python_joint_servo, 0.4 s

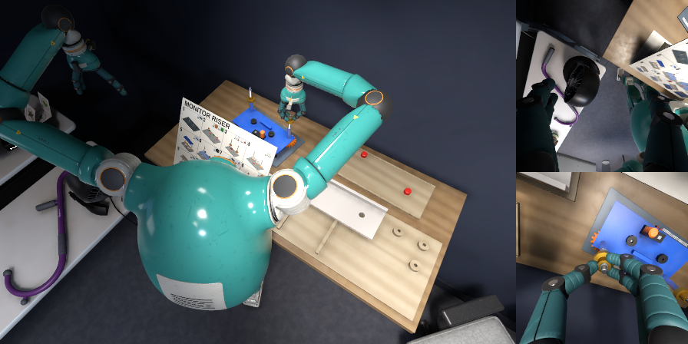R joints 114 70 -93 103 -72 80 148, 471 -216 1016, 0 0 -100, 8 100 0, 9, tips 0 -13 144, 12 13 146, -12 13 146. L joints 148 104 -102 104 -61 115 -58, 332 410 1217, -1 -1 -100, 0 -100 1, 126, tips 0 75 145, 12 -74 147, -12 -74 147. Torso joints 466. Base. Camera -335 -225 1876, 53 10 -84, 14 -99 -3
right.servo_j([1.984, 1.222, -1.628, 1.800, -1.253, 1.405, 2.591])
right.gripper.move(0.009)
right.move_thumb(0.000, -0.013, 0.144)
right.move_index(0.012, 0.013, 0.146)
right.move_middle(-0.012, 0.013, 0.146)
left.servo_j([2.591, 1.820, -1.781, 1.809, -1.063, 2.006, -1.016])
left.gripper.move(0.126)
left.move_thumb(0.000, 0.075, 0.145)
left.move_index(0.012, -0.074, 0.147)
left.move_middle(-0.012, -0.074, 0.147)
torso.move(0.466)
base.move(0.000, 0.000, 0.000)

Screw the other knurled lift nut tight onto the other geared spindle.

right.servo_j([1.999, 1.219, -1.659, 1.797, -1.242, 1.385, 2.776])
right.gripper.move(0.010)
right.move_thumb(0.000, -0.013, 0.145)
right.move_index(0.012, 0.015, 0.146)
right.move_middle(-0.012, 0.014, 0.146)
left.servo_j([2.587, 1.818, -1.784, 1.808, -1.064, 2.003, -1.018])
